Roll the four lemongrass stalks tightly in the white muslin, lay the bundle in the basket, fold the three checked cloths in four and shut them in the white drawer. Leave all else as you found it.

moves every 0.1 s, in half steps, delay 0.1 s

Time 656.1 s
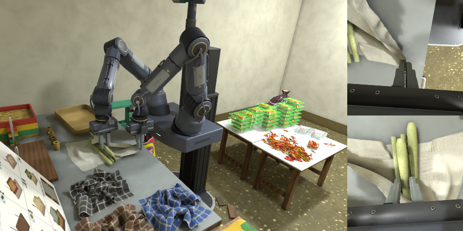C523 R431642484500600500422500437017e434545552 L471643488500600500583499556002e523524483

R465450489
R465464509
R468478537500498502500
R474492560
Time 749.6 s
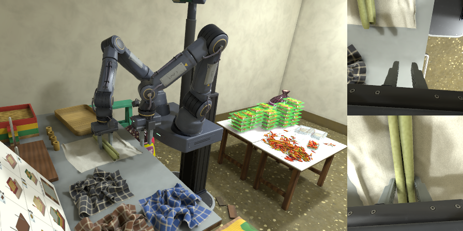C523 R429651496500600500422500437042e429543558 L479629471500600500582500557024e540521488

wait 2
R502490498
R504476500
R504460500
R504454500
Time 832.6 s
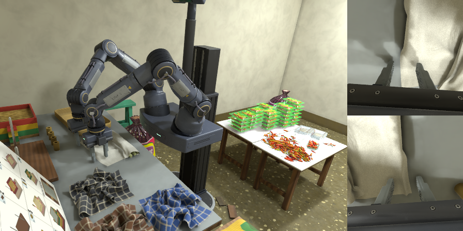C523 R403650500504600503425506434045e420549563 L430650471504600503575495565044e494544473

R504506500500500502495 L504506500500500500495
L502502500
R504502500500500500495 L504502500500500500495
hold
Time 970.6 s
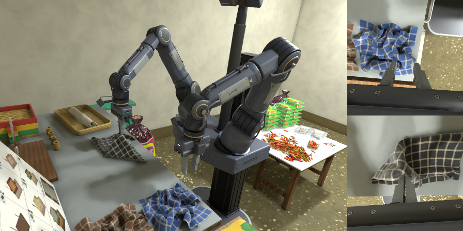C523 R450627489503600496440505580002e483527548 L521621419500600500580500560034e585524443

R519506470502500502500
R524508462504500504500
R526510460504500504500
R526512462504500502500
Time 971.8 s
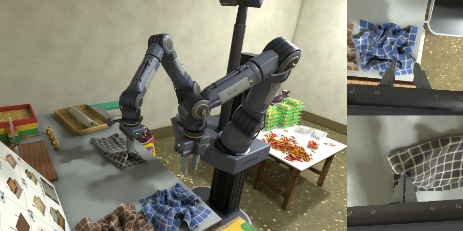C523 R463638469497600505440494580002e487534526 L521621419500600500580500560034e585524443

R520540496502500502500
R514538503
R507528509
R503518510500500500500
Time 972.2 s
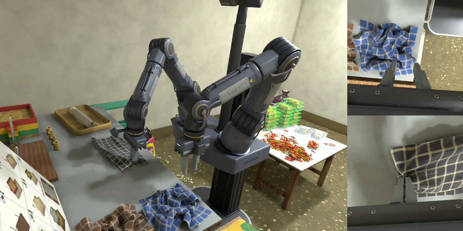C523 R467647467495600506440492579002e488537520 L521621419500600500580500560034e585524443

R501510508
hold
hold
hold
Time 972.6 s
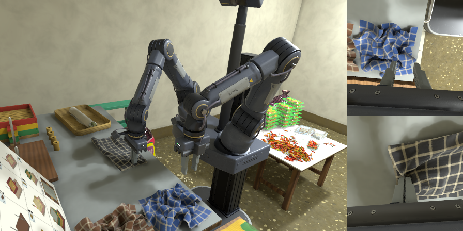C523 R467650468495600507440492579002e488538519 L521621419500600500580500560034e585524443

hold
R506496505
R511496507498500498500
R513496509496500498500
R511498509496500498500
hold
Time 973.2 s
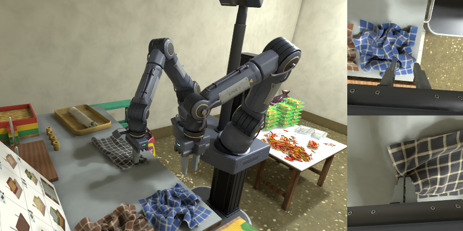C523 R469649469496600505440493579002e488537521 L521621419500600500580500560034e585524443

hold
hold
R500498502500500500538
R498498500
hold
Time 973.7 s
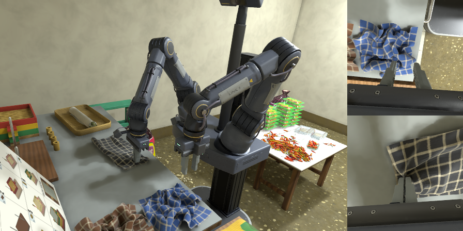C523 R469649469496600505440494580002e488537521 L521621419500600500580500560034e585524443

hold
R500498502
hold
R500502502
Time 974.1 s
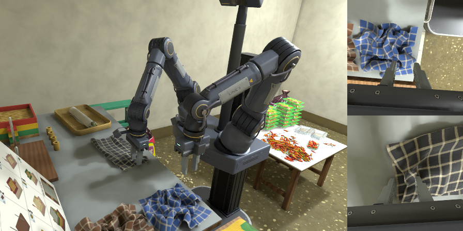C523 R469649469496600505440494580040e488537521 L521621419500600500580500560034e585524443

R500506502
R500508502
R502508502
R502508502
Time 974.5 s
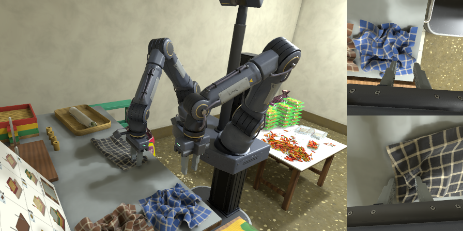C523 R469650469496600505440494579040e488537521 L521621419500600500580500560034e585524443

R502506502
R500504502
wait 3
R500504502500500500490
R500504502500500500490
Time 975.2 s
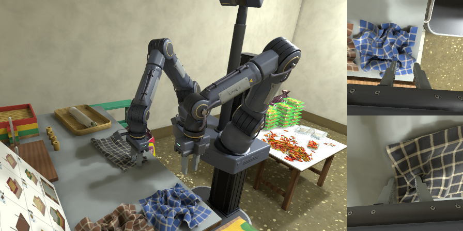C523 R469651469497600504440494579040e487538520 L521621419500600500580500560034e585524443

R500504502500500500490
R500504504500500500490
R500502504500500500490
R500502504500500500490
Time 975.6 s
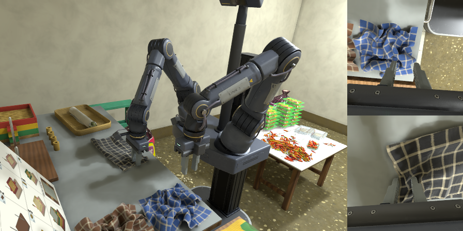C523 R469651469497600504439495579020e487538520 L521621419500600500580500560034e585524443

R500502504500500500490
R500502504500500500493
R500502504500500500495
hold
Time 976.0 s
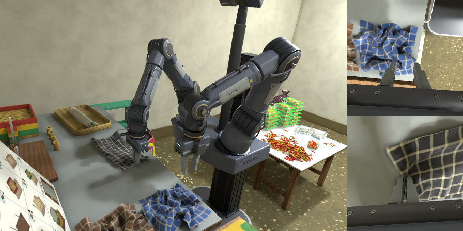C523 R469651469497600504439495579003e487538521 L521621419500600500580500560034e585524443

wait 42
R499502506
R497502508
R495502510
R495502510
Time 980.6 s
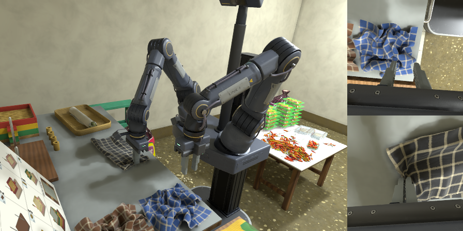C523 R469651469497600504439495579002e487538521 L521621419500600500580500560034e585524443

R495502510
R495502510
R495502510e492504503
R495502510e492504503
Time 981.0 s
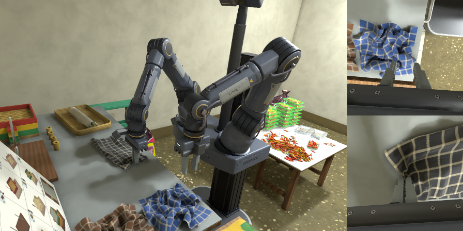C523 R468651470497600504439495579002e486537522 L521621419500600500580500560034e585524443

R497502510e494502501
Re496502500
hold
hold
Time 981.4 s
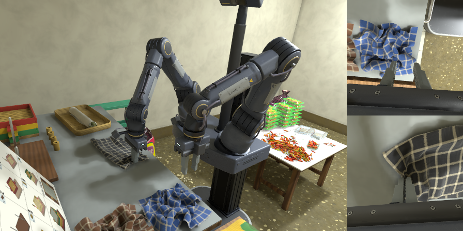C523 R467651471497600504439495579002e485537522 L521621419500600500580500560034e585524443

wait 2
R497498506
R497492508
R495484510
R495478510
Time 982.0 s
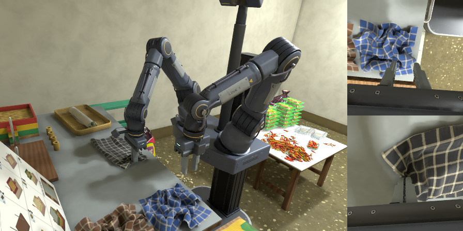C523 R467650472497600504439495579002e485537523 L521621419500600500580500560034e585524443

R493478509
R493480511498500500500
R493480511
R493480511498500498500
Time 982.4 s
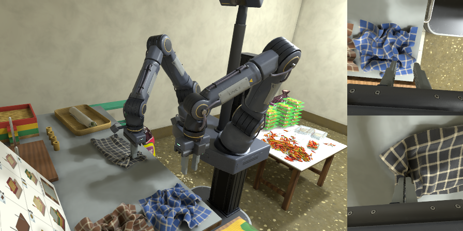C523 R465646474497600503439496579002e485535526 L521621419500600500580500560034e585524443

R495484510
R495490506
hold
R500498502
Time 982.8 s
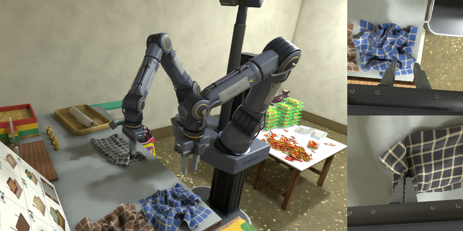C523 R464643475498600503439497579002e485533529 L521621419500600500580500560034e585524443

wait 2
R507508495502500502500
R511518485506500505500
R514524481
R511524485
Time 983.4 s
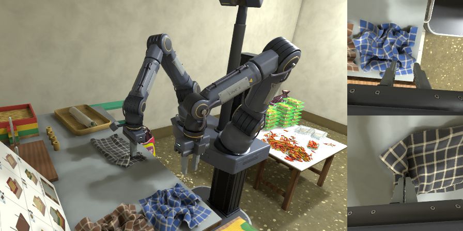C523 R465645473497600505439494579002e486534526 L521621419500600500580500560034e585524443

R509522491
R507518495
R504514496
R504508498
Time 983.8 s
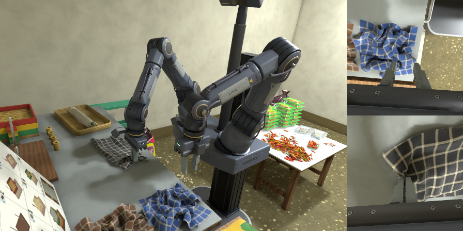C523 R467650471496600505440493579002e486537522 L521621419500600500580500560034e585524443

R504502498
R507500495
R509500493
R509500491
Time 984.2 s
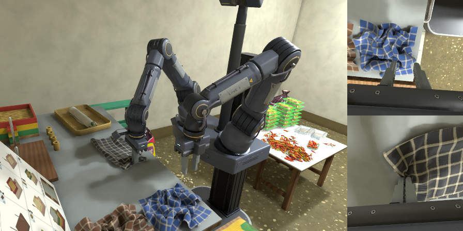C523 R468651470496600505440493579002e486538521 L521621419500600500580500560034e585524443

R509500491
R507500493
R504500496
hold
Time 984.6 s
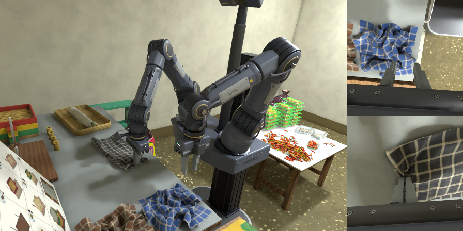C523 R469651468496600505440493579002e487538519 L521621419500600500580500560034e585524443

R502500500
hold
R502500502500500500538
R500494504494500497500
R497488506490500495500
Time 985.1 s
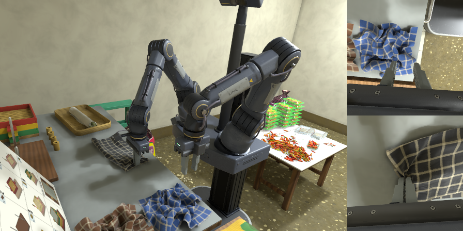C523 R470651467496600505440493579002e487539519 L521621419500600500580500560034e585524443

R493488513492500495500
R488494517
R488498519
R488498517
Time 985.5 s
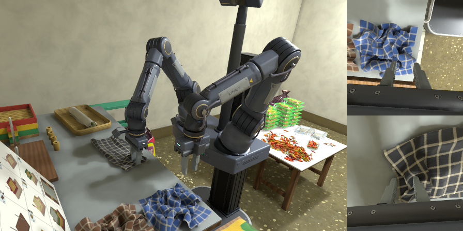C523 R468650469499600501439499579039e485537524 L521621419500600500580500560034e585524443

hold
R497500506
R500504502
R500506502
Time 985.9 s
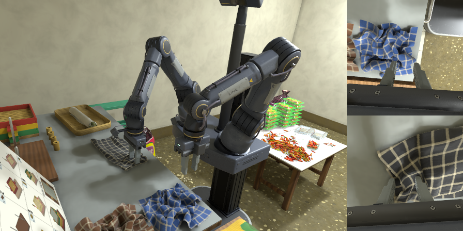C523 R467649471499600501439499579040e484536525 L521621419500600500580500560034e585524443

R502508502
R502508502
hold
R500502502
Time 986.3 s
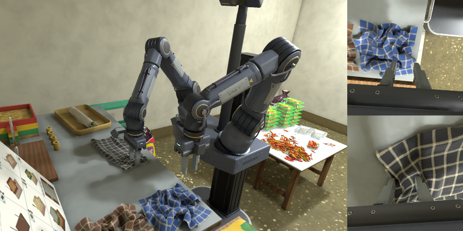C523 R467651471499600501439499579040e484537524 L521621419500600500580500560034e585524443

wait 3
R500502502500500500492
hold
hold
R500502502500502500492
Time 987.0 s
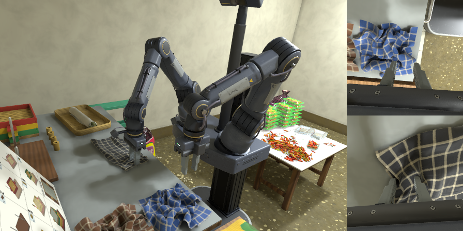C523 R467651471499600500439499579033e484537524 L521621419500600500580500560034e585524443

R500502502500502500492
R500502502502500500492
R502502502502500500492
R502502502500500500492
